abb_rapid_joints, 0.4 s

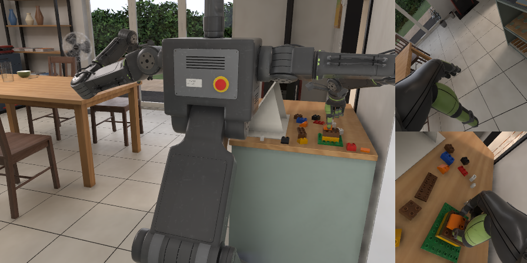R joints 67 92 -85 124 52 -47 49, 398 -390 879, 0 -1 -100, 100 -3 0, 13, tips 14 27 124, 16 67 125, 6 45 62, -10 43 56, -22 42 51. L joints -3 69 34 118 72 -90 16, 387 444 1028, 0 0 -100, -100 0 0, 96, tips 15 12 123, 21 -106 124, 4 -106 125, -13 -107 122, -28 -104 102. Torso joints 398. Base. Camera -982 -286 1265, 90 31 -31, 32 -95 0
T_ROB_R: MoveAbsJ [67.3,92.3,-85.3,124.2,51.8,-47.4,49.3], vmax, fine, tool0;
T_ROB_R: g_MoveTo 13.5;
T_ROB_R: Set_thumb [14.0,27.4,123.7];
T_ROB_R: Set_index [15.6,66.9,125.0];
T_ROB_R: Set_middle [6.2,44.8,62.4];
T_ROB_R: Set_ring [-10.3,43.1,56.0];
T_ROB_R: Set_little [-21.8,41.5,51.1];
T_ROB_L: MoveAbsJ [-3.2,69.4,33.8,118.2,72.5,-90.3,15.7], vmax, fine, tool0;
T_ROB_L: g_MoveTo 96.0;
T_ROB_L: Set_thumb [15.0,12.0,123.1];
T_ROB_L: Set_index [21.1,-105.6,124.2];
T_ROB_L: Set_middle [4.0,-106.2,125.3];
T_ROB_L: Set_ring [-12.6,-106.9,121.5];
T_ROB_L: Set_little [-28.2,-104.4,102.2];
Set_torso [398.0];
Set_base [0.0,0.0,0.0];

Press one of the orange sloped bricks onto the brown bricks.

T_ROB_R: MoveAbsJ [67.6,92.5,-84.7,124.4,52.9,-48.1,48.6], vmax, fine, tool0;
T_ROB_R: g_MoveTo 0.2;
T_ROB_R: Set_thumb [19.1,65.0,106.8];
T_ROB_R: Set_index [21.8,29.8,107.1];
T_ROB_R: Set_middle [6.2,44.3,62.7];
T_ROB_R: Set_ring [-10.6,42.7,55.4];
T_ROB_R: Set_little [-21.4,41.5,51.1];
T_ROB_L: MoveAbsJ [-3.2,69.3,33.9,118.3,72.4,-90.4,15.7], vmax, fine, tool0;
Set_base [-0.1,-0.1,0.0];
